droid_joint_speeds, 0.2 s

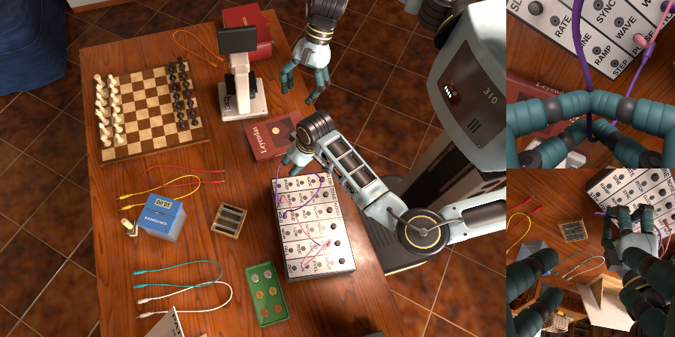R joints 87 70 -70 128 93 -79 -74, 439 -180 1147, 32 31 -90, -68 73 0, 48, tips 18 -32 131, 19 32 131, -19 32 131, -19 -32 131. L joints 67 4 -79 79 -116 86 100, 463 -83 955, 7 -13 -99, 89 46 0, 0, tips 19 4 111, 19 -6 111, -19 -7 130, -19 8 130. Torso joints 776. Base. Camera 688 334 1874, -10 -43 -90, -96 27 -2

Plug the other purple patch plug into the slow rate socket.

[0.00, 0.00, 0.00, 0.00, 0.00, 0.00, 0.00, 0.57, 0.000, 0.000, 0.000, 0.000, 0.000, 0.000, 0.000, 0.000, 0.000, 0.000, 0.000, 0.000, 0.00, 0.00, 0.00, 0.00, 0.00, 0.00, 0.00, 0.34, 0.000, 0.236, 0.097, 0.000, -0.285, 0.116, 0.000, -0.190, 0.006, 0.000, 0.183, 0.004, 0.000, 0.000, 0.000, 0.00]
